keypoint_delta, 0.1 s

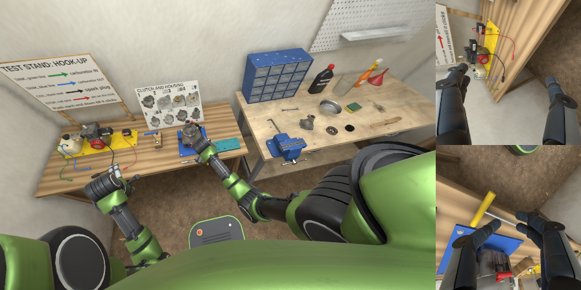R -103 826 406, -31 95 -7, -58 -24 -78, 24, tips 0 -21 145, 12 20 146, -12 20 146. L -457 686 236, -46 65 61, 39 76 -51, 126, tips 0 75 145, 12 -74 147, -12 -74 147. Base. Head -12 58. Camera 1704, 0 85 53, 100 0 0

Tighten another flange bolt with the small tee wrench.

R544505502482497483458477506t500500500i500501500m500501500 L500500500 B500500500
